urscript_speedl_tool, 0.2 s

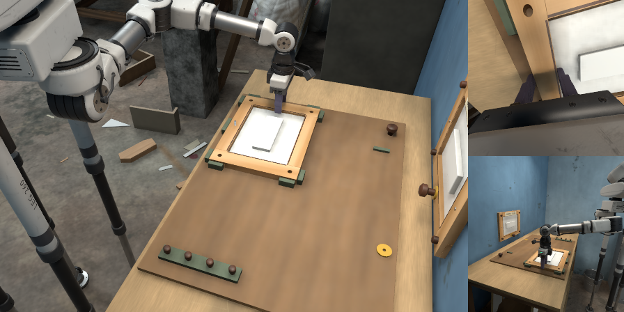R 132 717 1013, 0 100 0, -34 0 -94, 44. Base. Camera 1594, -1 68 74, 100 2 0

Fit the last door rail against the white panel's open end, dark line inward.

speedl(in_tool([0.000, 0.000, 0.000, 0.00, 0.00, 0.00]), a=5)
rq_move(120)
set_base([0.000, 0.000, 0.00])
